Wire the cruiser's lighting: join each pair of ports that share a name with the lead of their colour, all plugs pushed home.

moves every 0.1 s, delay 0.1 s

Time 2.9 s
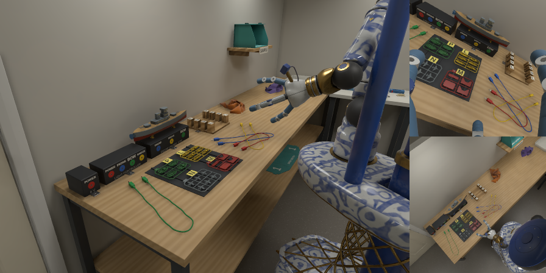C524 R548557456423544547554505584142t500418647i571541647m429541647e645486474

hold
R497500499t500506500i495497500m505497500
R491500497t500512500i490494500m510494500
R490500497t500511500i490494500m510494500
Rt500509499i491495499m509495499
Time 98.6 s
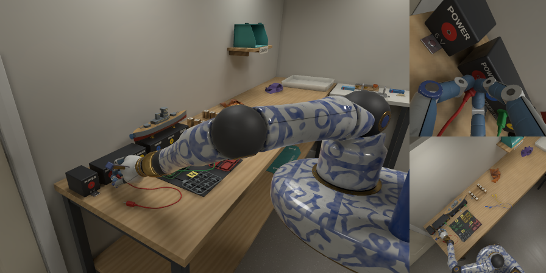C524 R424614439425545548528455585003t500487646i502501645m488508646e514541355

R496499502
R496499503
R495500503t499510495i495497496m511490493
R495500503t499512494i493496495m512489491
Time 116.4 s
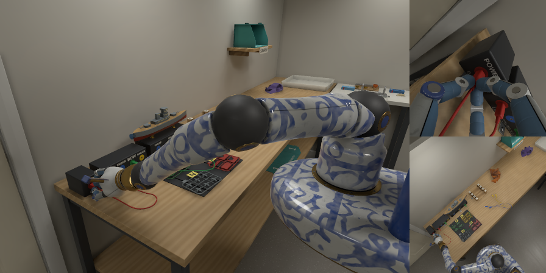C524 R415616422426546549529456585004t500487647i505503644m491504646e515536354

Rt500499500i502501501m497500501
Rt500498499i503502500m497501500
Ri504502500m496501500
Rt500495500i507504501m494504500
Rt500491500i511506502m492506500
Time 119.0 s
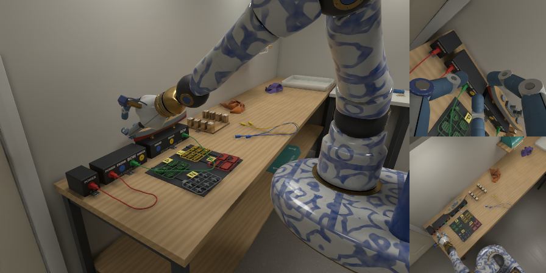C524 R447557421427549548527457586030t500476646i520511646m480511646e552480356

R500481501
hold
R500499500
hold
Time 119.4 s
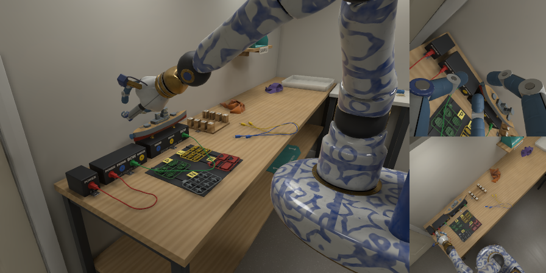C524 R448551421427549548528457586030t500476646i520511646m480511646e554478355

B500499500
B500493500
R500500501 B500481500
B500466500
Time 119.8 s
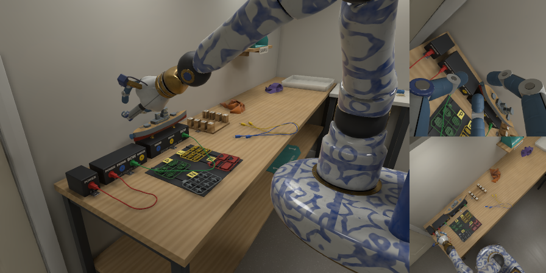C524 R448551422427549548528457586030t500476646i520511646m480511646e556479358

B500455500
B500448500
B500446500
B500448500
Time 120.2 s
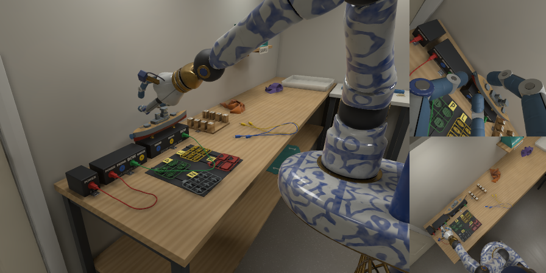C524 R459550439427549548528457586030t500476646i520511646m480511646e567479375

B500455500
B500466500
B500479500
hold
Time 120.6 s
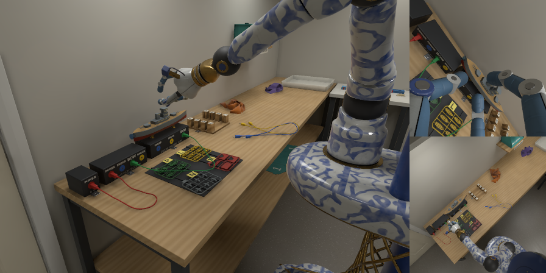C524 R469550453427549548528457586030t500476646i520511646m480511646e576478388

hold
hold
hold
hold
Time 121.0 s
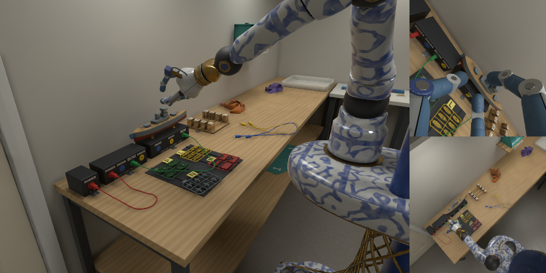C524 R469550454427549548528457586030t500476646i520511646m480511646e576479388

hold
hold
R500497501
R500491501500499502500
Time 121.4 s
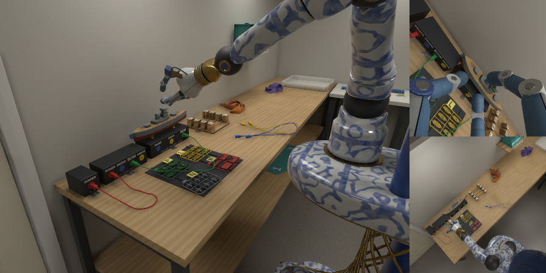C524 R469550454427549548528457586030t500476646i520511646m480511646e576478388

R499480503500498504500
R499469505500498507500
R500458508500497509500e519485514
R502451512499496510500e524482520
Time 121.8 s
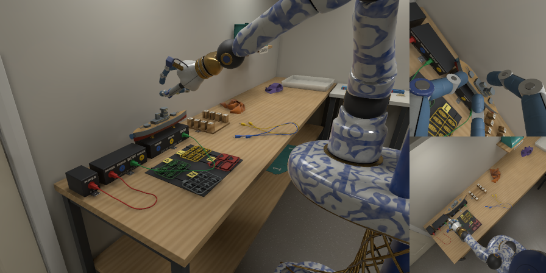C524 R469541455423543546529459586030t500476646i520511646m480511646e581474392

R505446517499496512500e528479529
R508446523498496513500e530479536
R512449530497496514500e531481544
R514457537495496513500e531484552
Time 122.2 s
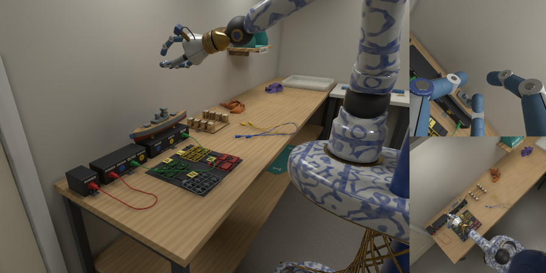C524 R472515464413529540530467590030t500476646i520511646m480511646e594465407

R516469543494495512500e529488560
R516486547492495510500e524494566
R515505549491494508500e519501572
R515524555490495506500e513509575
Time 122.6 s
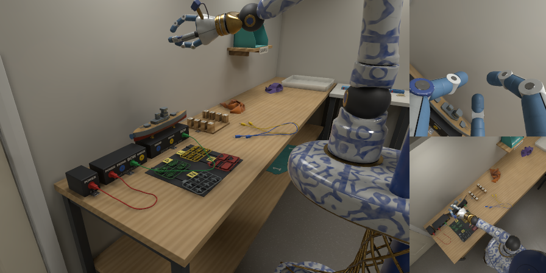C524 R478507480407520532528479594030t500476646i520511646m480511646e604462434

R521536575494499503500e507516573
R533543598500505500500e504520564
R547551609504509497500e503523556
R557562603505510493500e503524548
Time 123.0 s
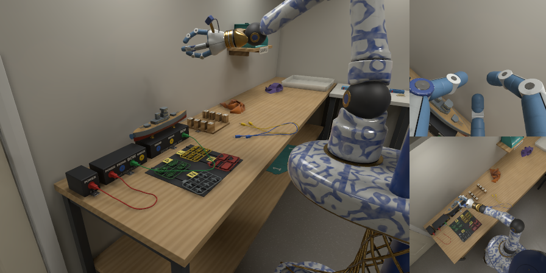C524 R489522514407519532530485594030t500476646i520511646m480511646e607470461

R563571589505508490500e502526543
R567578574504506487500e500526539
R569582559503504485500e499527535
R568581544502503484500e498526531
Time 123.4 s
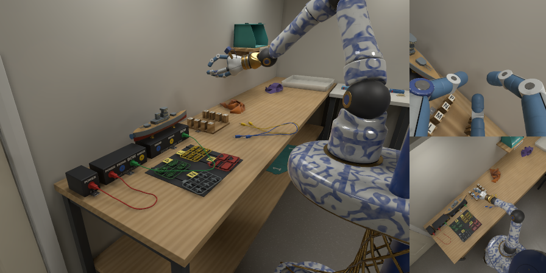C524 R515553549414529542535475590030t500476646i520511646m480511646e607482479

R566577532501501483500e497525526
R562569521500499484500e497522521
R559556516500500485500e498519516
R557539517501501486500e501513511
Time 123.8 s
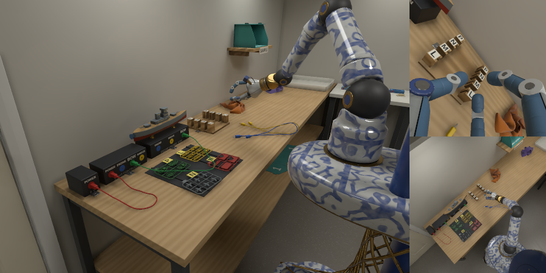C524 R542584561422547542528467590030t500476646i520511646m480511646e607492489

R551522518503502488500e503507506
R543511517503502491500e503503503
R529505511502502494500
R514502506
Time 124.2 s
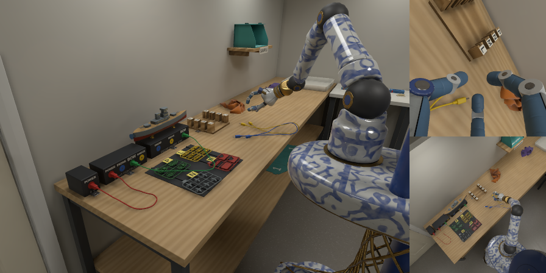C524 R563594568431557545525460588030t500476646i520511646m480511646e608494491

hold
hold
hold
hold
hold
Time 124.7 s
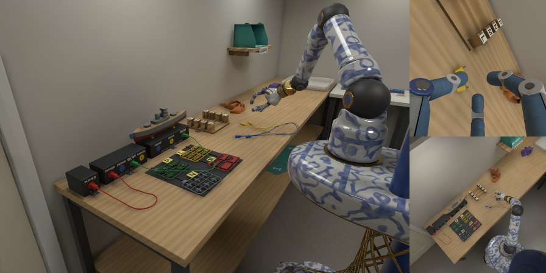C524 R565594569432558546525459588030t500476646i520511646m480511646e609494491

R498510500499502498500
R495521500498505496500
R493529500496508493500
R493530501495511492500
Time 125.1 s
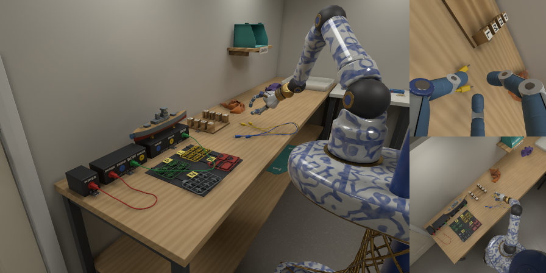C524 R563601569438562548528461588030t500476646i520511646m480511646e605497492

R494525501496509494500
R496518500497505497500
R498510500
R499503500500501499500
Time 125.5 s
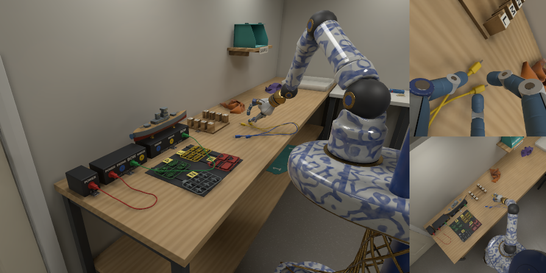C524 R561610570446568550534463587030t500476646i520511646m480511646e601500494

R500500500
hold
R499500501
R493502507
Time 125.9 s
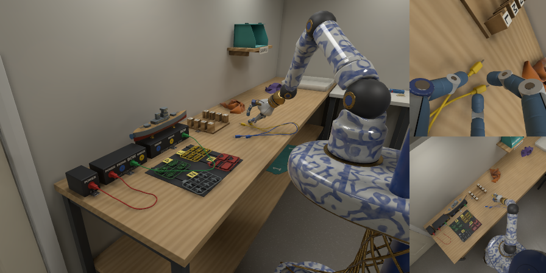C524 R561610570446568550534463586030t500476646i520511646m480511646e601500494

R486504513499500500500
R483510516
R483514515
R488516510
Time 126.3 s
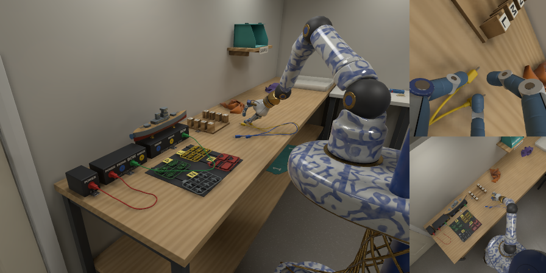C524 R555614576446568549534464587030t500476646i520511646m480511646e598506497

R494514505
R498508501
hold
Rm496498501
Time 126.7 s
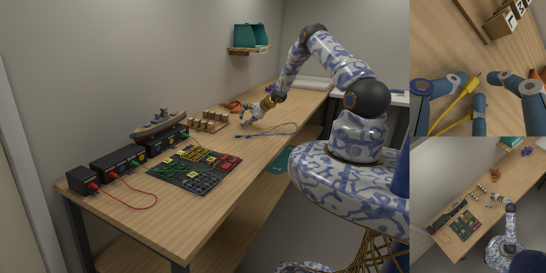C524 R553617577447568550534463587028t500476646i520511646m484513646e597509499

Rm495498501
Rm494498501
Rm493497502
R500503500
R500505500m492497502
R500500500500500500500m492497502
Rm490496502
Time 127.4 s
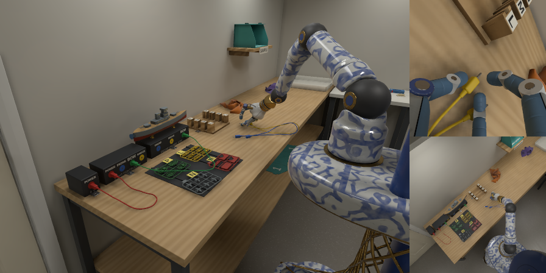C524 R553617577447568550534463586029t500476646i520511646m483512646e597509499

hold
Rm492497501
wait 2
R501504500499500502500t500502500i499499500m498497500
R502505500498500502500t500505500i496498500m504496500
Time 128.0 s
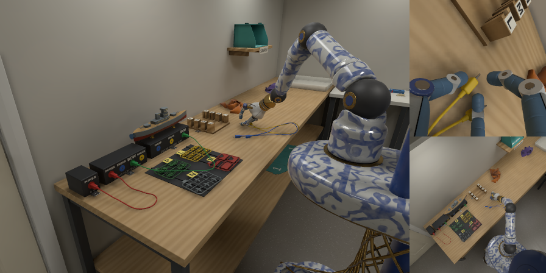C524 R553616577447568550533462586030t500476646i520511646m480512647e597509499

R501506499m504497500
Rt500505500i496498500m502497500
R499504499t500505500i496498500m501496501
R500504500i496498500m500496501
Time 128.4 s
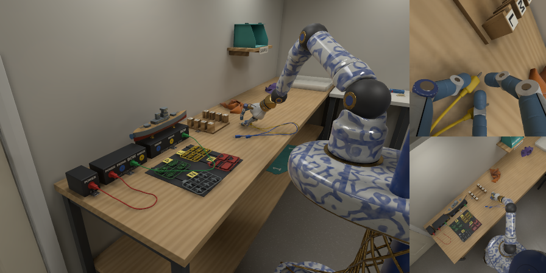C524 R553617577446568549534464587018t500482646i516509646m489510645e598510499

Rt500505500i496498500m500496501
Rt500505500i496498500m500496501
Rt500499500i496498500m500496501
Ri496498500m501495501
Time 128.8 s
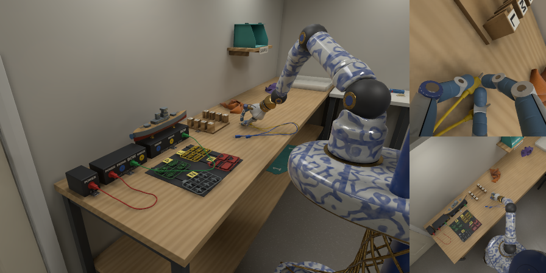C524 R553618577446568549534464587009t500486647i511507647m493508646e598510499

Ri496497500m502495500
Ri496497500m502495500
Ri495497500m502495500
Rt500503499i497499498m500496499
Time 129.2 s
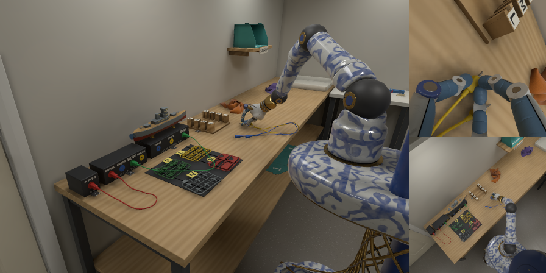C524 R554618577446568549534464587006t500483647i508503647m495507647e598510500

Rt500506498i494497496m504494497
Rt500509496i490495493m508491494
Rt500510495i489495493m509490493
Rm510490493
Rt500508497m509489493
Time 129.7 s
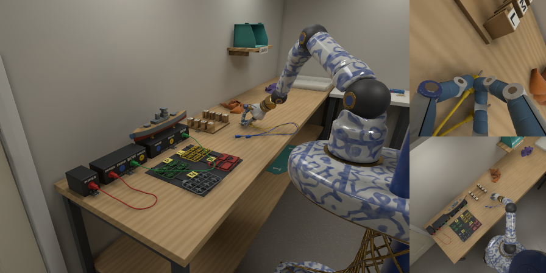C524 R554618577446568549534464587001t500486645i503499643m496508646e598510500

Rt500507497
hold
hold
R496501495500496500500i494500497
R493501491500493501500t500506497i494500498m507490494
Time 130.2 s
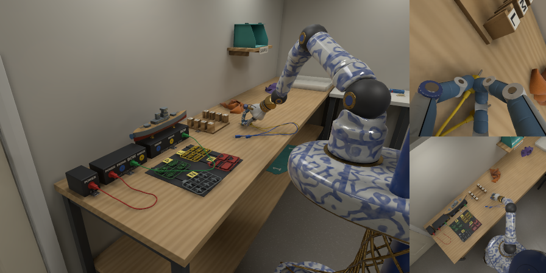C524 R553618576445568548532464588001t500487646i503499643m497508646e598510500

R492501490500492501500i495500498
R492501490500491500500t500505498
R492501490500492500500m505490495
R493501491499493500500i497502499
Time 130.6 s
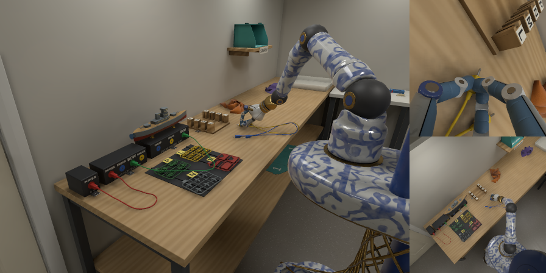C524 R550618573440568542523464590001t500487645i502498643m498509646e598511500

R495500494t500501499i501504501m500493497
R498500498500498500500t500495500i511509503m490499500
R499499499t500491501i516513504m484502501
Rt500491501i516512503m484503501
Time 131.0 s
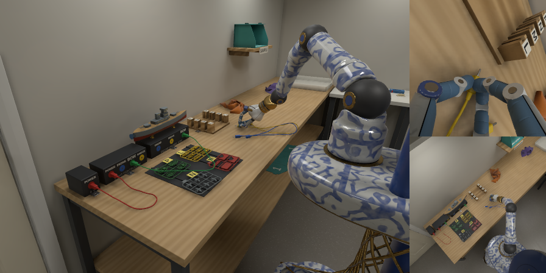C524 R548618571438568539519464591006t500485645i507502644m495509645e598511500

Ri510507502m484504502
Rm489501501
Rm496500500
Rm500499500
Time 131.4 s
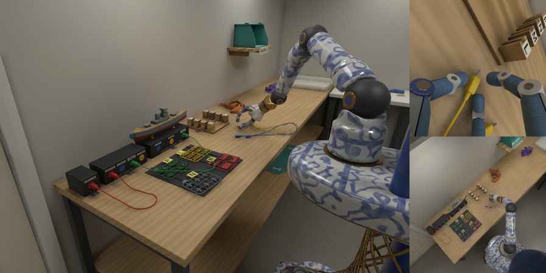C524 R548618571438568539519464592031t500477647i519511647m479512646e598511500

R500500500500499500500
R500501501500494500500
R501502501500488501500t500503500i497498500m502499500
R501503501500486501500t500505500i495497500m504498500
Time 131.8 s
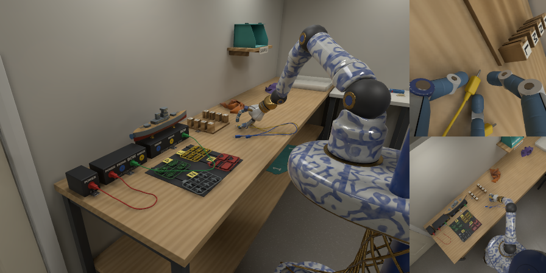C524 R548618571436568536513464592030t500477647i520511647m480512646e599513501

R501503500500489500500
R500503500500494500500t500504500i495497499m503498500
R500504500500497500500t500504501i495497500m503497501
Rt500504501i495498500m503497501
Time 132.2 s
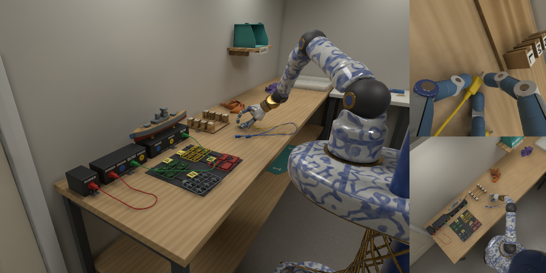C524 R548619570431567527501464593018t500484646i514508647m485510646e599516502

R500504501t500503501i496498500m502497501
Rt500499500i495497500m499499500
Ri495497500
Ri495497500
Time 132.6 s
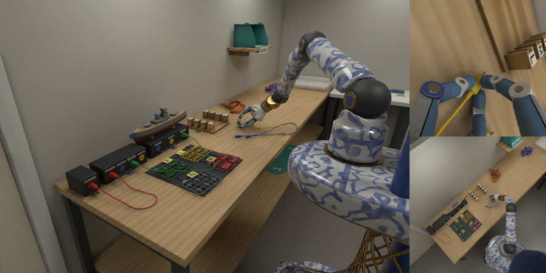C524 R548619570431567526500464593010t500487646i509505647m487510647e599516502

Rm499498500
Rt500502499i495497496m504495498
Rt500505498i492496494m506494496
Ri492496495
Rm506495496
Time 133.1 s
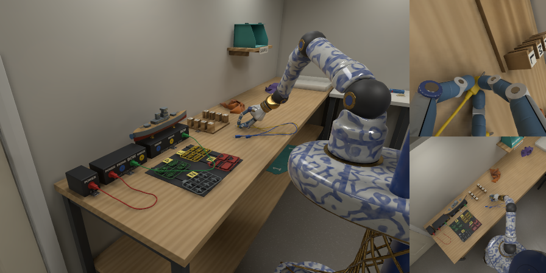C524 R548619571431567526501464593009t500487646i508504646m488509646e599516502

R500501500t500505498i491495495m507494496
R500491499t500506497i490494494m508494496
R500478498t500507497i489494494m509493496
R499462493500498500500i496498498m508494496
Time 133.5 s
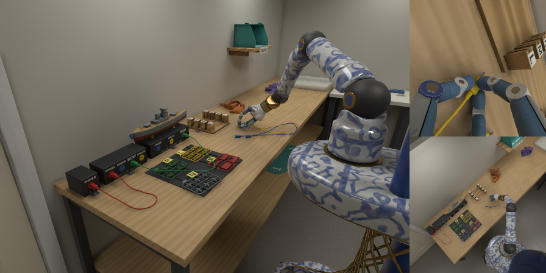C524 R548617570431567526501464593005t500487646i504502644m488509646e599513501

R498453487500494500500t500506498i500500501m506494497
R497453478500490500500t500506497m506494496
R496456470500486500500t500507497i498499499m507492495
R494463461500483500500t500508496i497498498m508491495
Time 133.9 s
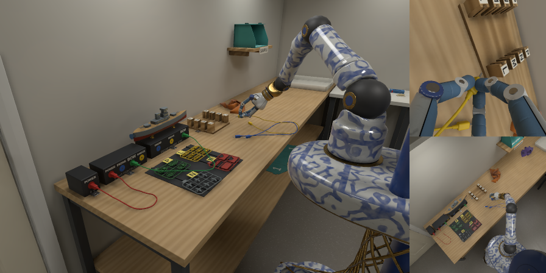C524 R548599563429568520492464593005t500487646i504502645m488509646e598498493

R493471455500480500500i496498498m509491494e503476482
R492481451499478501500i497498498
R492490449499477501500
R490501448499478500500t500509495
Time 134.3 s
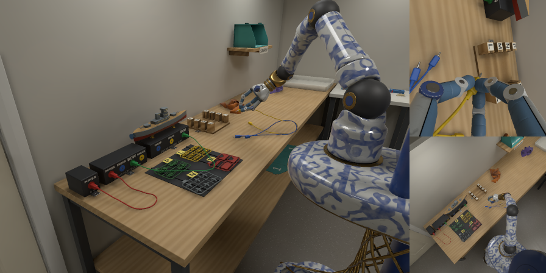C524 R545589544426567500467463587004t500487646i503502645m488509646e599490486

R490511448500478500500
R490521451500479501500i498498499m508490494
R490529456499481501500
R490538463499483500500t499507497i500499500m507491495e492520515
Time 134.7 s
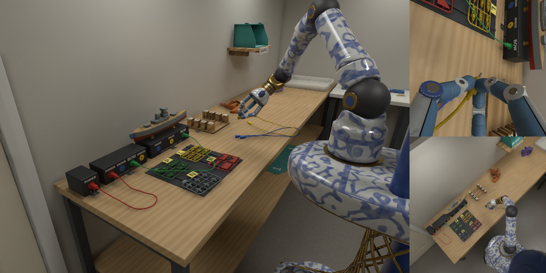C524 R540596521430567476441463571004t500487646i503502645m488508646e595491486

R492543471500487500500t499506497m506491495
R494542479500492500500t499508496m507491495
R495537487t499509495i499499499m508490494
R496528493500499500500t499510495m509490494
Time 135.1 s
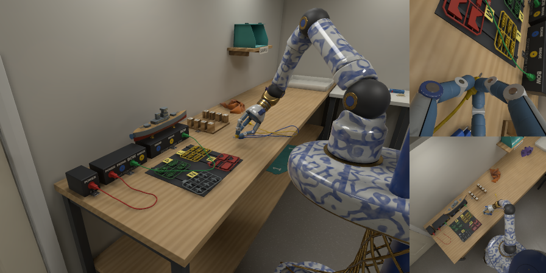C524 R537612512433567467432463564005t500487646i504501645m488508646e592502493

R498520497t499510495
R500510499t499508496m507491495
R500503500t499506497i501501501m505492496
hold
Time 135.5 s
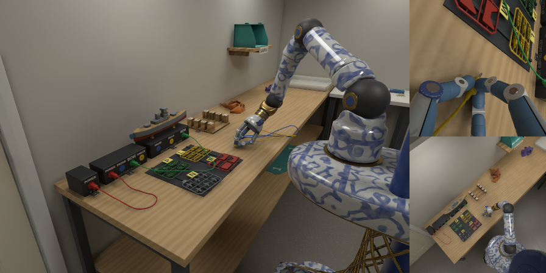C524 R536619511433567467432463563005t500487646i504501644m488508646e592506496

Rt499507497m506492496
Rt500505498m504494497
Rt500502499m502498499
R500499500t500499500m499500500
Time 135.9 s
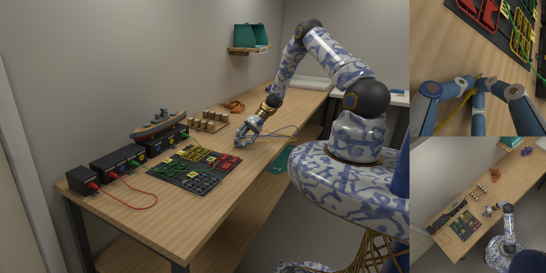C524 R536619511433567467432463563006t500487646i505502645m488508646e592506496

Rt500499500i501500500m499501500
Rt500498500i502501500m498501500
Rt500498500i503502500m498501500
Rt500494500i507504500m495502500
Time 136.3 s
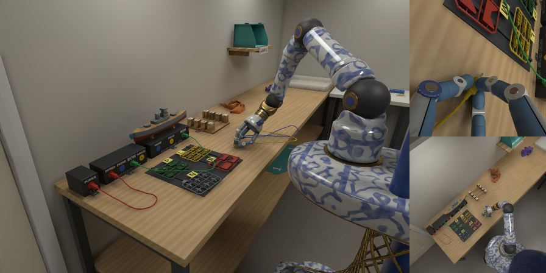C524 R536619511433567467432463563010t500484646i506503645m486510646e591505495

Rt500493500i513508501m493503500
Rm495502500
hold
Ri504503501
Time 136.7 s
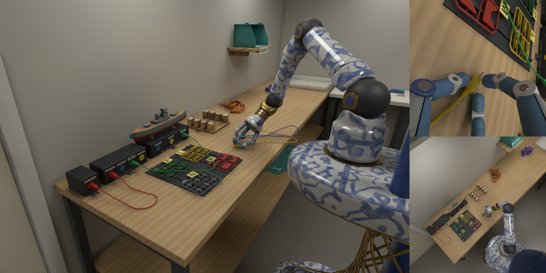C524 R536619511433567467432463563027t500478646i517509646m480512646e591505495

R500499500m500499500
R501497500
R505488504
R510478509500501500500i501500500
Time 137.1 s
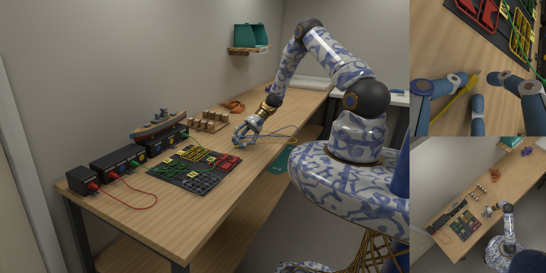C524 R537618511433567467432463563029t500477646i519511647m480511646e592504495

R520472521499503501500
R530473532499504502500e521491499
R537480541499505502500e525500506
R539488543499506502500
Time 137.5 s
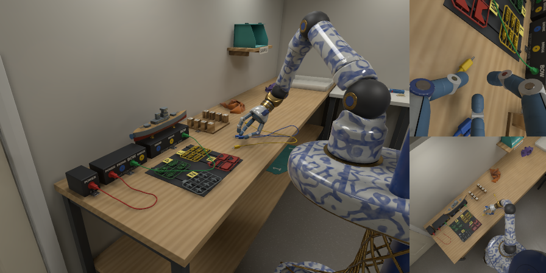C524 R548606523431566471436463567030t500477646i520511647m480511646e599500494

R536498540499506502500
R530505533499506502500
R520510523
R511511513500502501500
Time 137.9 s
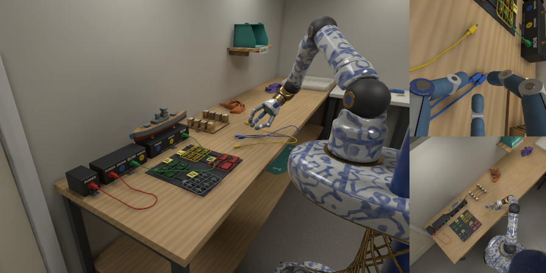C524 R560606536427564475442462572030t500477646i520511647m480511646e606507499

R504508506
hold
hold
R500500499
